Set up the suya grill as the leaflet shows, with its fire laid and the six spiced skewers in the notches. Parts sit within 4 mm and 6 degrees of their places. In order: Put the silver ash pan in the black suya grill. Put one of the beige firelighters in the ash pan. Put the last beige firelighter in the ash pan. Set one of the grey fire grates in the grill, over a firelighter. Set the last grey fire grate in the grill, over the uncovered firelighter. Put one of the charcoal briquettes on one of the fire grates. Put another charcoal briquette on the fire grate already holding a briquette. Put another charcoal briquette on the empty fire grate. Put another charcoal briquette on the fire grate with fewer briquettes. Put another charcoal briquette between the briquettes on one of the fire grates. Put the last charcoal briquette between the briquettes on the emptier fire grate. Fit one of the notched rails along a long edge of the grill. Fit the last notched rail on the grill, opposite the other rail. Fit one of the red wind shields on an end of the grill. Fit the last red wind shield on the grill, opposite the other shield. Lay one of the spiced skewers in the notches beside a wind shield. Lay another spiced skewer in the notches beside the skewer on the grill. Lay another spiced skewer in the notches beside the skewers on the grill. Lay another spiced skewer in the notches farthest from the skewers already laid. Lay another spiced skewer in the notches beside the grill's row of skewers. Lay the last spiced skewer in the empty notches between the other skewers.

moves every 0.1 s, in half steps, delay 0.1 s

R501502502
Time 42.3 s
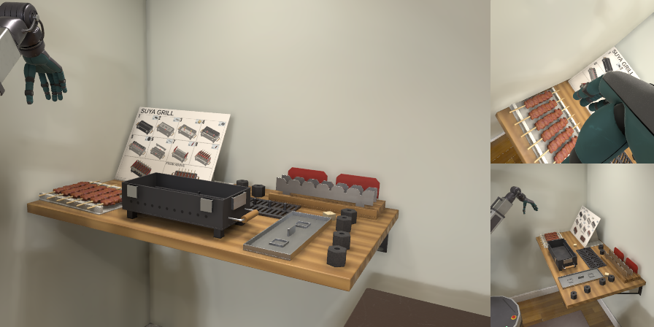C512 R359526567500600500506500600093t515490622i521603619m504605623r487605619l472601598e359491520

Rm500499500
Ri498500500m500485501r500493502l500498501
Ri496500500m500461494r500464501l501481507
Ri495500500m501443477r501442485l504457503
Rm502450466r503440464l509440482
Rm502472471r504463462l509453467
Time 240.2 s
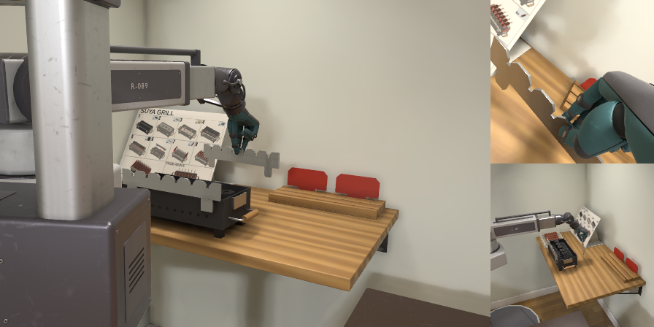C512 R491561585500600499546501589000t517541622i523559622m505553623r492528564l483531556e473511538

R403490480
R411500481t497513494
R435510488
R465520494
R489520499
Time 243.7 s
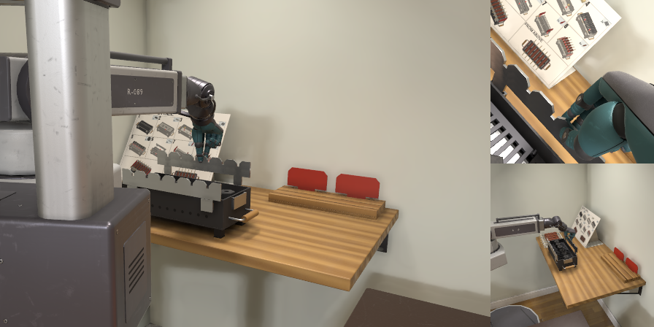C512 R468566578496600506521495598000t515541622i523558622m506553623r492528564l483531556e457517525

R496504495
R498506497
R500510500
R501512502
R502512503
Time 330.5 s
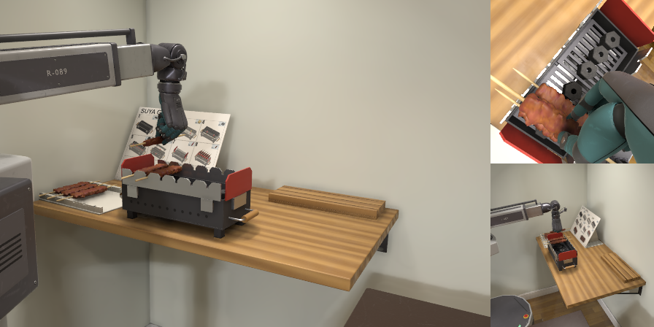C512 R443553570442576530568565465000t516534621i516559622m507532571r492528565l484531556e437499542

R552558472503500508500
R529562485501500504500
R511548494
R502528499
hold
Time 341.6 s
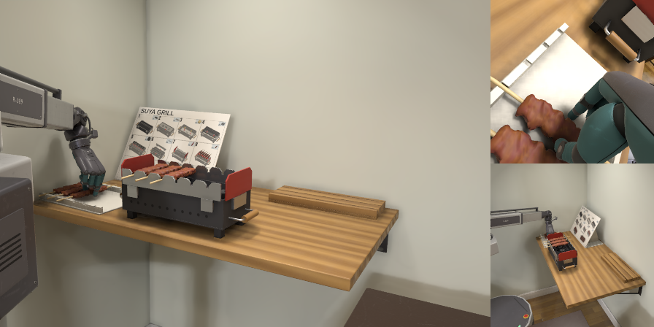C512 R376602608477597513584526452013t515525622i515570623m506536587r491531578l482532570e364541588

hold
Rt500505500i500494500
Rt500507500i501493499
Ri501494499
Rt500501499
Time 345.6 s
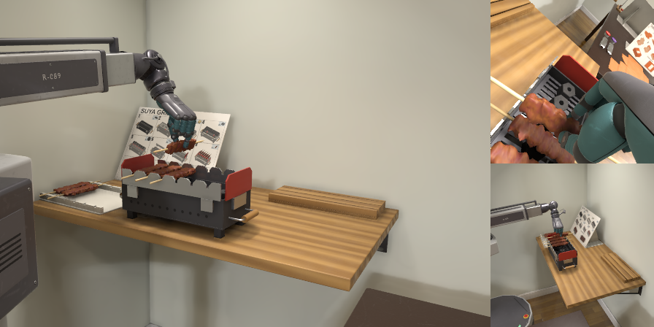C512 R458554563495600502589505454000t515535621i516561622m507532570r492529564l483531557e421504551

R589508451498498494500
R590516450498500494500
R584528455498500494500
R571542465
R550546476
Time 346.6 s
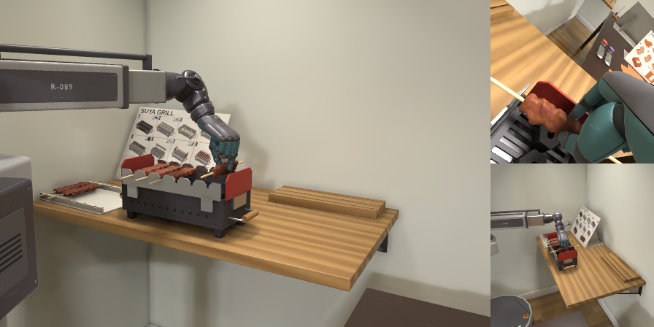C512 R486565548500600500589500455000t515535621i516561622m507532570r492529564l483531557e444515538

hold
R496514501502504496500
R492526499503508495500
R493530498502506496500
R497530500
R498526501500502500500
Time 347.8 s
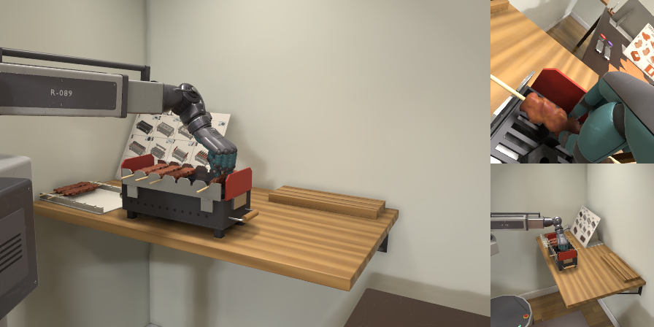C512 R485573547503600501587498451000t515535621i516561622m507532570r492529564l483531557e442522538

Ri500501500r499500500l499500500
Rr500500499l500499500
Rt500499500i500500499r500499500l501500500
R500504503l501500500
Rt500498500i500501500
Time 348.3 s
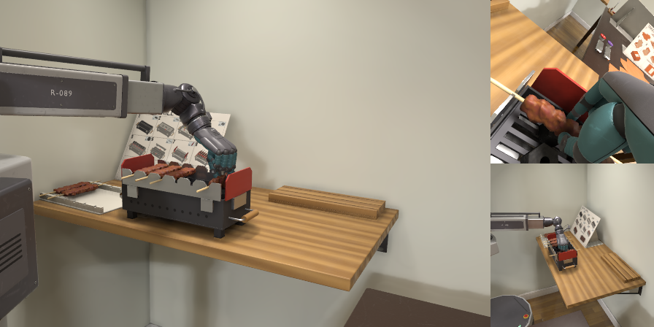C512 R485574547503600501587498451000t514533621i516564622m507532570r492529564l482531556e442522538

Rt501500500i500508501m499504517r499503514l500501514
R500502500i500507501m499503516r499502513
Rt500497501i499505501m499503511r499502508l500502510
R500498500498498501500t500497500m500501502l500501502
R500490503496494501500t500496501m500501502r500500501l500501502
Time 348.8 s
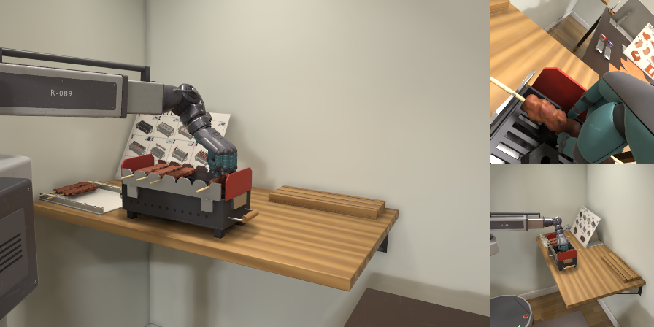C512 R485574547503600501587499451006t515532621i516572623m506535585r492531577l482532569e442522538

R500482503494492499500i500496499r500500501
R500476503496496498500
R495480504498498497500t500504500i500494500
R488488507499500496500i500498500
R480494510499500496500
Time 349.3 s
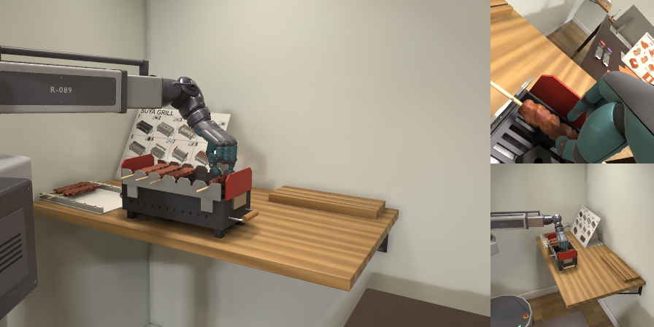C512 R485568548503600498589496455007t515529622i515567622m506536587r491531578l482532570e441518538

R477500513499500498500t500502500i500498500
R479504512
R483508511
R489510506i500501500
R498512501t500502499i500499500m500500499r500500498l501500500
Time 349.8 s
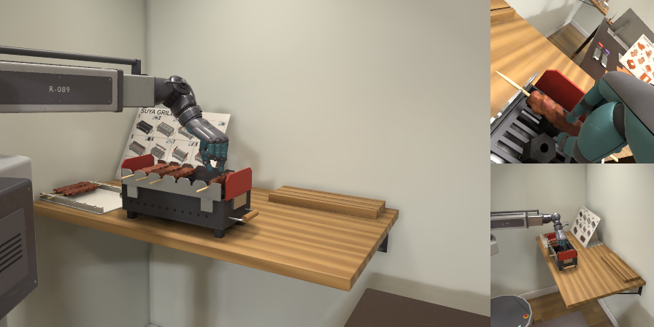C512 R479568551505600498589494455002t515533622i515564623m506536587r491531578l482532570e436518541

R504512499t500500499m500500501r500500499l500500501
R509510495t500501500m500500499
R512506493i500499500r500500499l500500499
R513506495t500501500m500499498r500499498
R513506495t500499500i500499500m500500501r499500500l500500501
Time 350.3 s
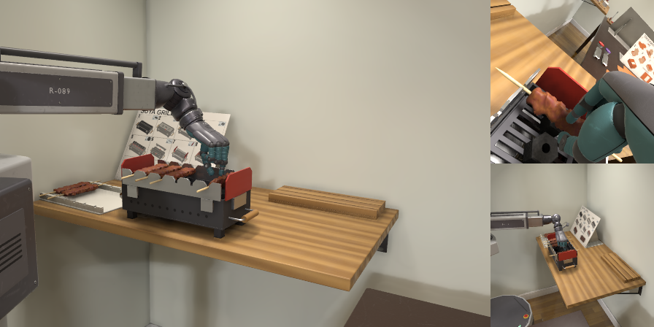C512 R481570550505600498589494455001t515534622i516563622m506536586r491531578l482532570e437520540

R513506495r500500501
R509504495
hold
hold
hold
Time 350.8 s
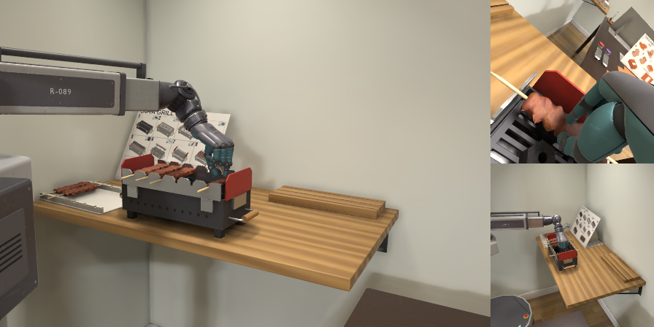C512 R483571548505600498589495455001t515533622i516563622m506536587r491531578l481532570e440521539

hold
R503502500
R506502498498500501500
R508502497
R506506498
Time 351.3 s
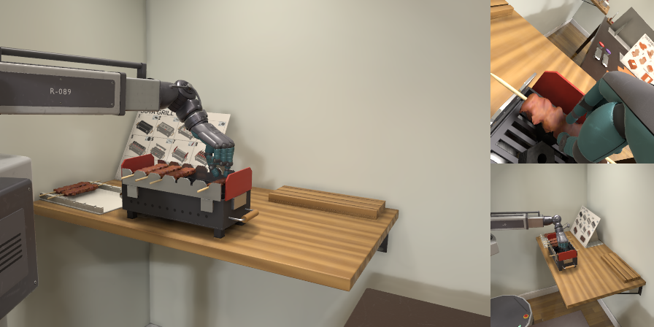C512 R484570548505600497589495455001t515533622i516563622m506536587r491531578l481532570e440520539

R504508499
R503508498
R503508498
R503506500
R501506502
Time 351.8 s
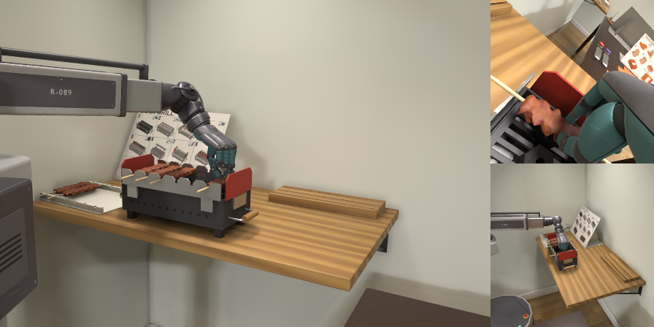C512 R485572547504600497589495455001t515533622i516563622m506536587r491531578l481532570e441521538

R500502500
hold
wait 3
Rt500501500
R501500502
R501494502
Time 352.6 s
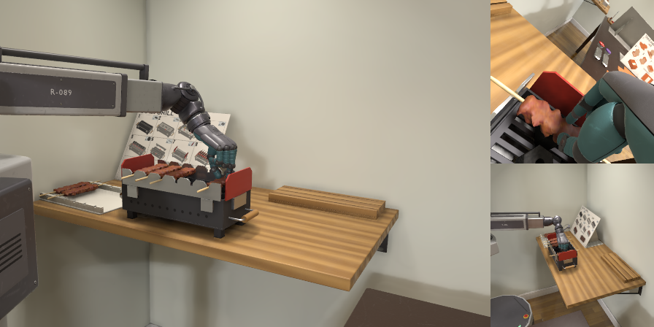C512 R485572547504600497589495455001t515533622i516562622m506536587r491531578l481532570e442521538

R498490501
R492486503
R491488505
R494494505
hold
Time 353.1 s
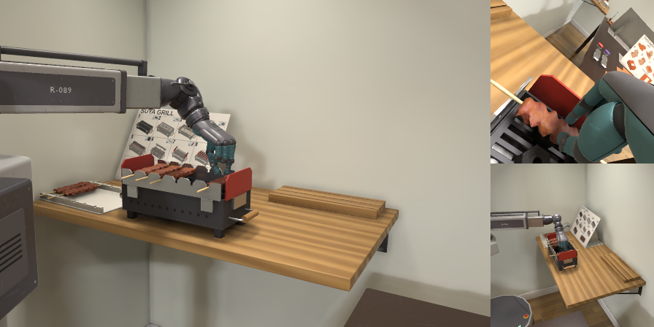C512 R484568548505600497589495455001t515533622i516562622m506536587r491531578l481532570e441519539

hold
R500490500t500498500i500501500
R498474501t500495500i500504500
R486452508500492500500t500492500i499507501
R471436518500484500500
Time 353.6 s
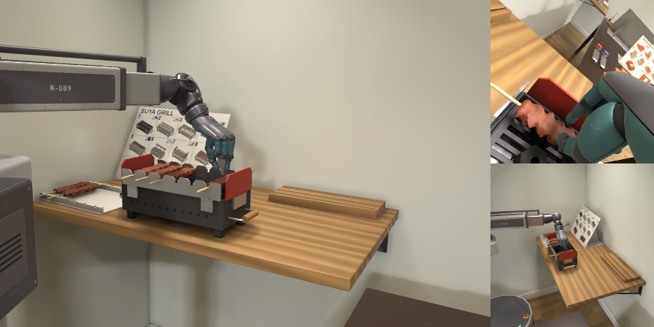C512 R484565548505600497589495455003t515532622i516564622m506536587r491531578l481532570e440516539

R456444524499476498500
R443460532499468498500
R442476533500464500500
R448488531500464500500
R451496531500464500500
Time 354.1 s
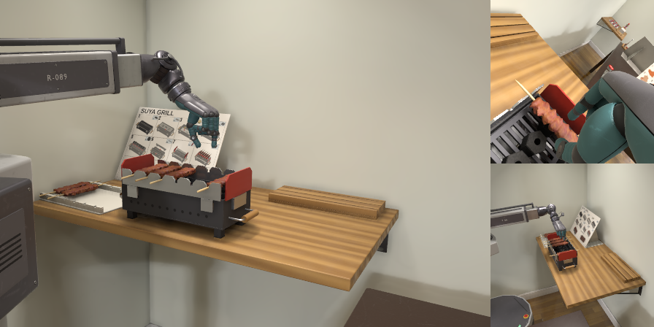C512 R472551555506600498597494478012t515525622i515570623m506536587r491531578l481532570e428505537

R453500534500462500500
R456504537502462499500
R457506539502464499500
R456508542502464499500
R458508543501464502500
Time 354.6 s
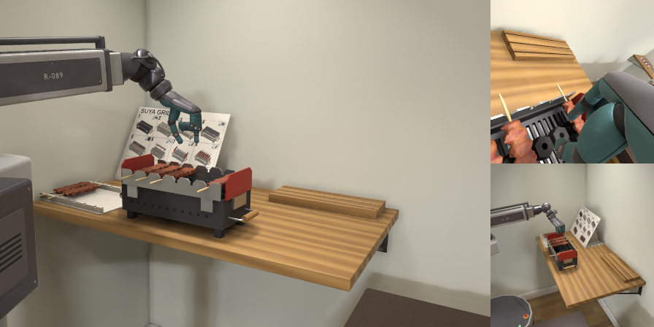C512 R459551564508600500599493513012t515525622i515570623m506536587r491531578l481532570e417505535

R459508542501464502500
R459510542502462499500
R457510539502462499500
R454510539503464500500
R454510536501464502500
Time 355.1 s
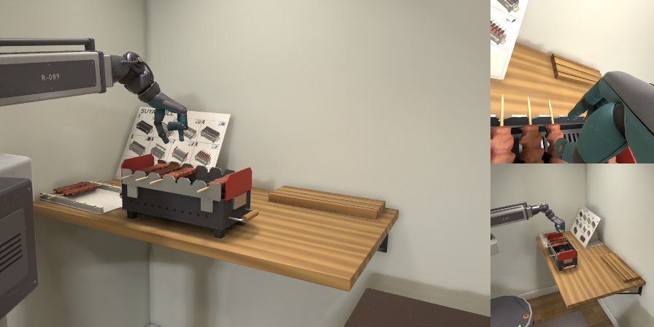C512 R447552576508600503588492547012t515525622i515570623m506536587r491531578l481532570e410507536

R453510534501464502500
R451512531503464500500
R451512528503462500500
R451510528501462502500
R451510528500464500500
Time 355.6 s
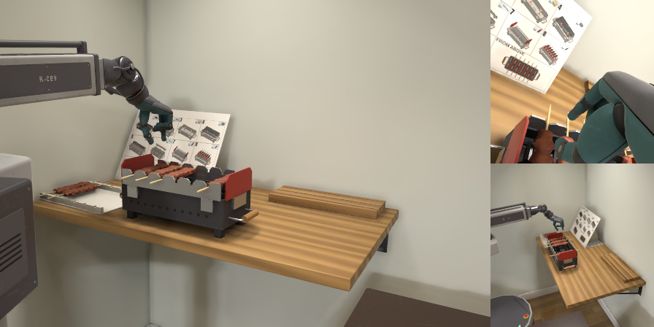C512 R434554585507600506567491574012t515525622i515570623m506536587r491531578l481532570e405508536

R451510528503464500500
R451510528501462502500
R451510525501462502500
R448510525501462502500
R449510522501464502500
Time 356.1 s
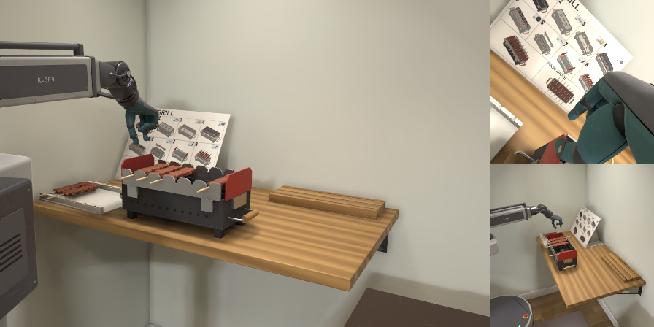C512 R420556593505600509537490592012t515525622i515570623m506536587r491531578l481532570e402510538

R449512519501464502500
R450512517501464502500
R445510515501462502500
R446510512501462502500
R445510510501462502500
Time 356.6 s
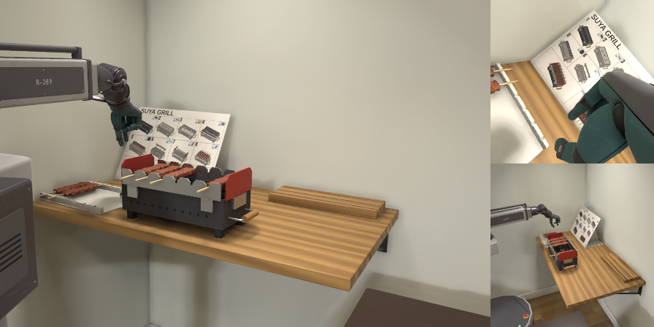C512 R405558598502599511503489599012t515525622i515570623m506536587r491531578l481532570e400512541

R447512511500462503500
R449514512501464504500
R450516517502464503500
R449518519501462502500
R453524524500462503500
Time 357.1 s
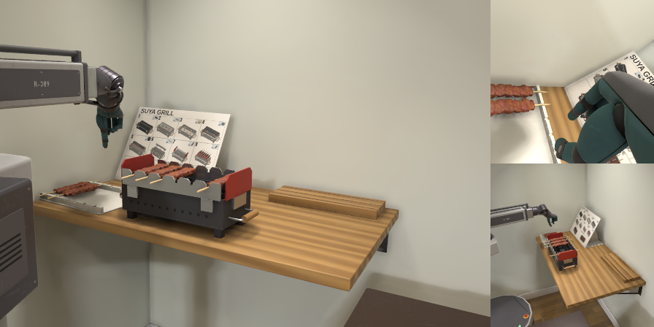C512 R390561601497599512469488594012t515525622i515570623m506536587r491531578l481532570e397514546

R457526523500464503500
R458530525500464503500
R460534524501462502500
R464540523501462502500
R468546520500464503500
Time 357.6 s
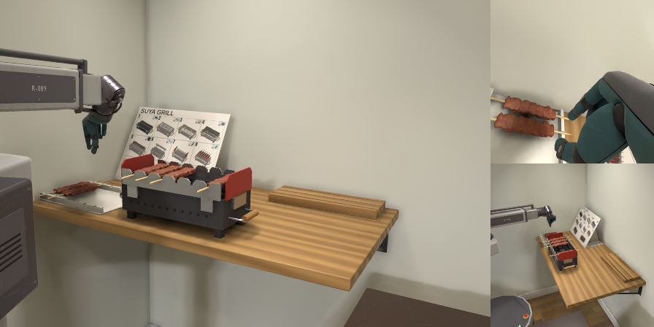C512 R378568607493599511438487577012t515525622i515570623m506536587r491531578l481532570e396520559

R469558522500464503500
R470570521500466500500
R477580516500472500500
R486582508501480502500
R494564505501490502500
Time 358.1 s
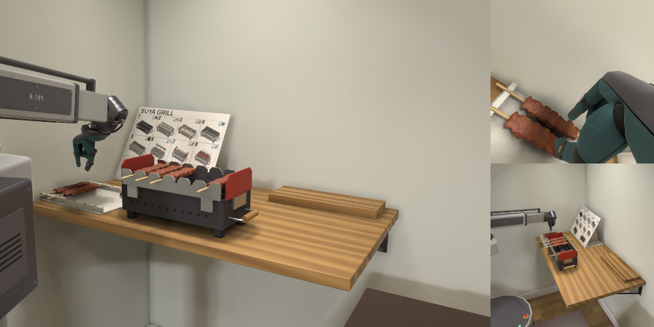C512 R369585612489599507417487553012t515525622i515570623m506536587r491531578l481532570e395534573

R498542501500496500500
R500520500
hold
hold
R502510499
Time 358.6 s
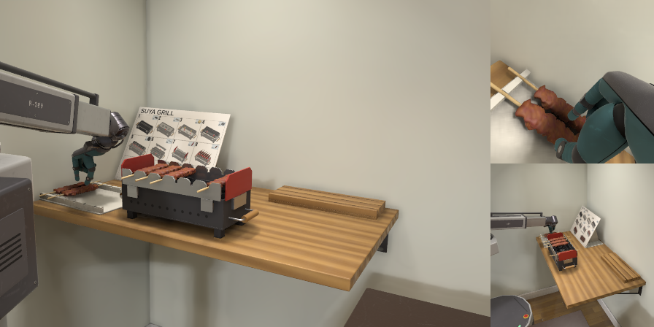C512 R368594613488599507414486549012t515525622i515570623m506536587r491531578l481532570e395543575

R504520499
R504526499
R502526499
R498522501
R495520504
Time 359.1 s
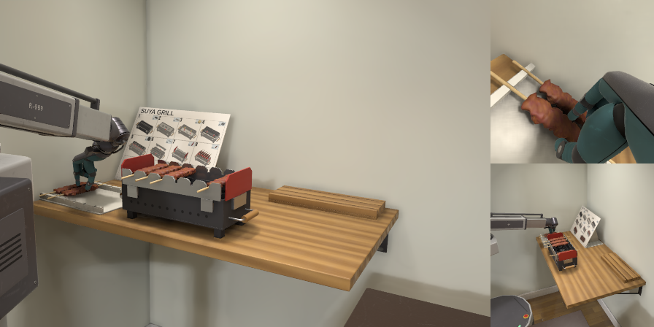C512 R369599612488599507414486549012t515525622i515570623m506536587r491531578l481532570e396547575

R495516504
R495512504
R497508502
hold
hold
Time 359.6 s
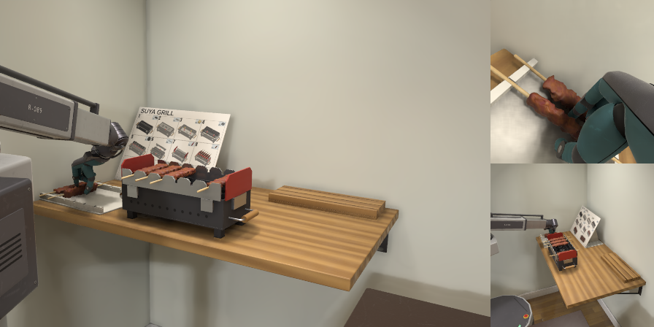C512 R367602613488599507414486549012t515525622i515570623m506536587r491531578l481532570e395550576

Rt500503500i501495500
Rt500506500i501492499
Ri500498500
Rt500505500i500499500
Rt500504500i500501500
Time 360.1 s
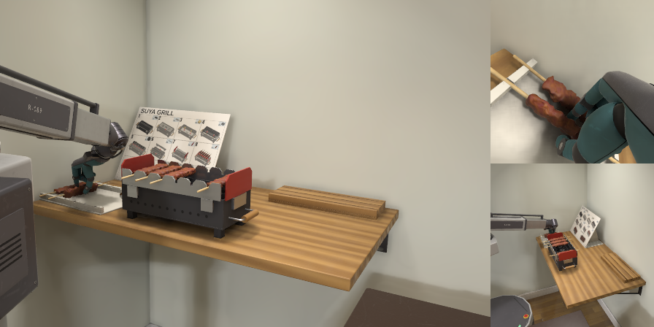C512 R367602613488599507414486549006t515530622i515566623m506536587r491531578l481532570e395550576

Rt500504500
Rt500504500
Rt500504500
Rt500504500
Rt502515493i503481495m500499498r500500498l501500499
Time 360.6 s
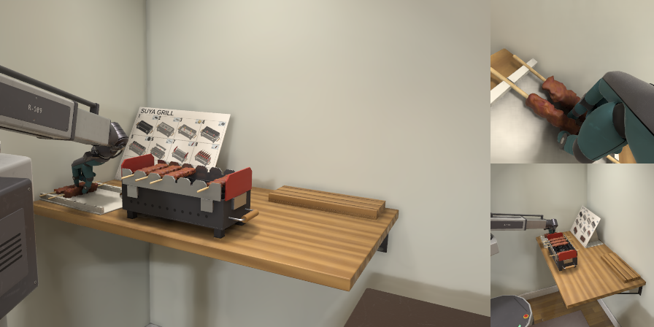C512 R367602613488599507414486549001t515535622i515568623m506536587r491531578l481532570e395550576

Rt504531482i506462486m500498496r500499496l502500497
Rt507541470i510451474m500498496l502499496
Rt507540472m500498496r500499496l502499496
Rm500498496r500499496l502499496
Rt507537474i510452473m500498496r500499496l501499496
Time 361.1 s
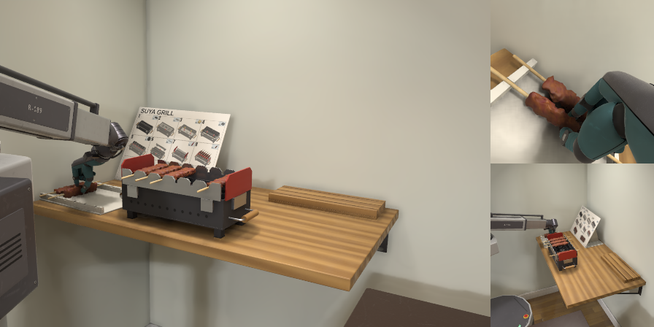C512 R367602613488599507414486549000t516540620i516565623m506534583r492530575l483531566e395550576

Rm501499496r500499496l501499496
Rm501499496r500499496l501500497
R500500500m500499496r500499496l501500497
R500492500t506536475m500499496r500499496
R503478500m500499496r500499496l500500498
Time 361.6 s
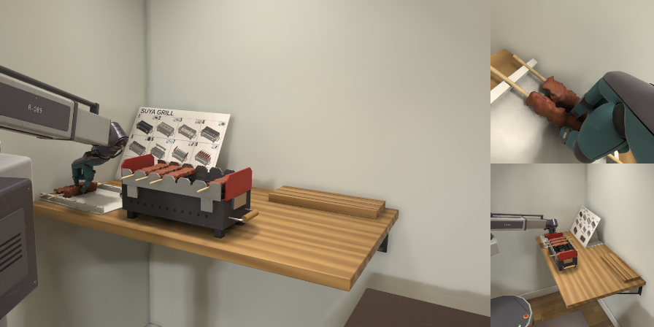C512 R367602613488599507414486549000t516541620i516566623m507533578r492529569l484530560e395550576

R503458500m500499496r500500496l500501499
R503442498m500499496l500501499
R506422495499500498500m500499496r500500497l500501499
R514408492
R526402487499500498500i511451473m500500497r500501497
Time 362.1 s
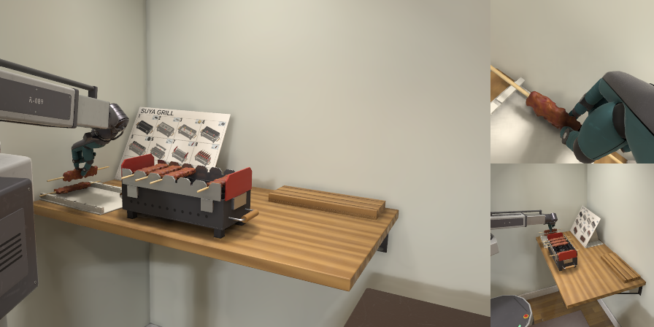C512 R369585612489599507414487549000t515541620i515566623m507532572r492528565l483531557e395538575

R536408482498500497500
R549416475498498497500
R560428466
R572444459499500498500
R581458454499502496500
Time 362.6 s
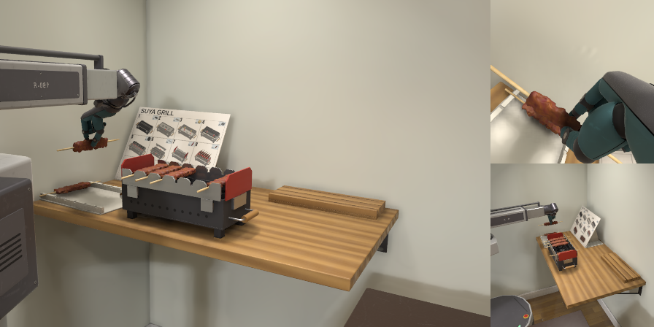C512 R381561605491599506413489549000t515541620i515566623m507532570r492529564l483531556e403516569

R589474451501502494500
R592488449502504493500
R593496447502504493500
R593500447502504493500
R595502449502504493500t507535476i511450472
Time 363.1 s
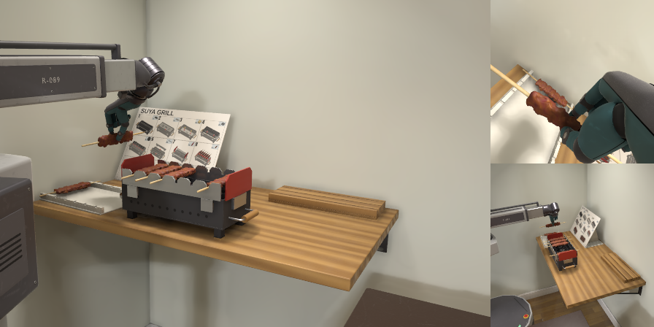C512 R406555591497600509415492552000t515541620i515566623m507532570r492529564l483531556e420509555

R593502450499502493500
R595500449499500493500
R595500449499500493500
R593502447498500494500
R595502449496500495500
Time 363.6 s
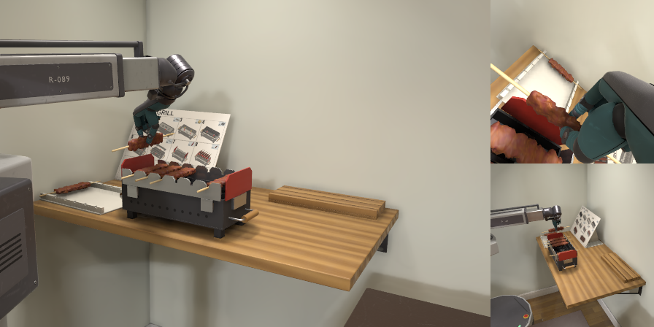C512 R431555577502599510415497553000t516541620i515566623m507532570r492529564l483531556e439507542

R595504449495498494500
R593510450495498494500
R591518451495496497500
R588524454492494499500t506535477
R573534463490492503500
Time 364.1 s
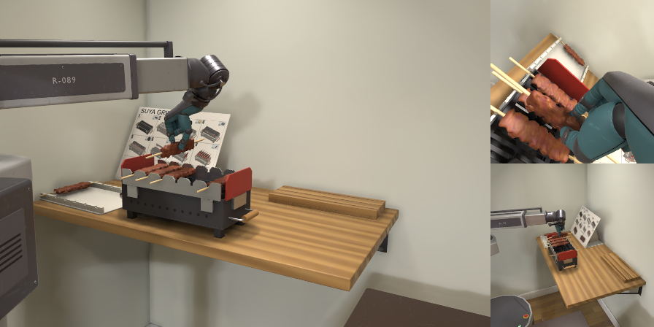C512 R456557563505600506414501551000t516541620i515566623m507532570r492529564l483531556e459507532

R553544474489490509500
R530544487492492506500
R512534496
R503520500497500500500
hold
